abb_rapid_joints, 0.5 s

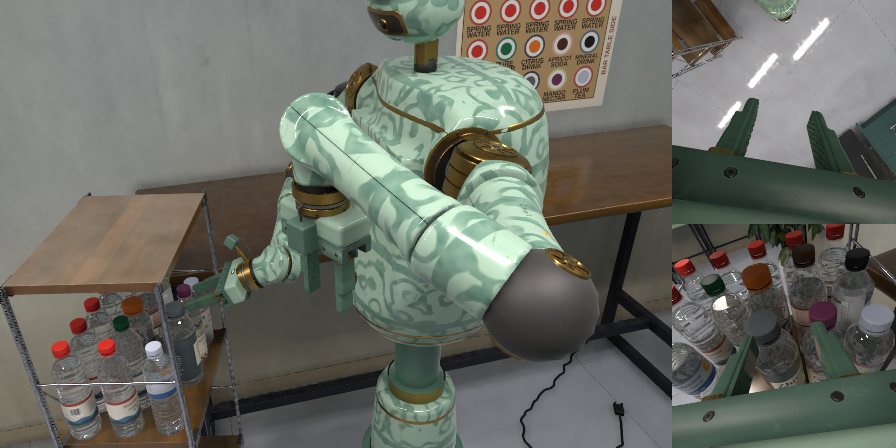R joints 28 36 -79 106 -3 -99 -51, 444 -195 1129, 89 -24 -38, -26 -97 1, 55. L joints 103 74 -76 140 -115 132 -132, 252 289 1429, -1 1 -100, -47 88 1, 50. Torso joints 643. Base. Camera 376 863 1839, -20 -86 -47, -97 25 -3
T_ROB_R: MoveAbsJ [28.0,35.9,-78.6,106.4,-3.4,-98.9,-51.1], vmax, fine, tool0;
T_ROB_R: g_MoveTo 55.1;
T_ROB_L: MoveAbsJ [103.1,74.5,-75.9,139.7,-115.0,132.1,-131.7], vmax, fine, tool0;
T_ROB_L: g_MoveTo 50.2;
Set_torso [642.7];
Set_base [0.0,0.0,0.0];

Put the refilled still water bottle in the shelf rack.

T_ROB_R: MoveAbsJ [15.6,55.0,-80.1,122.1,-14.5,-106.7,-37.6], vmax, fine, tool0;
Set_base [0.0,0.1,0.0];
